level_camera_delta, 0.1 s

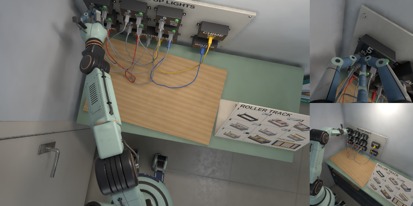R -216 831 407, -14 37 92, 99 14 10, 3, tips 0 -12 146, 0 1 140, -10 11 146. Base. Camera 2015, 2 100 8, 100 -2 0

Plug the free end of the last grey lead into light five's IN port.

R499502500500500500497t500514493i495496497m515486490 B500500500
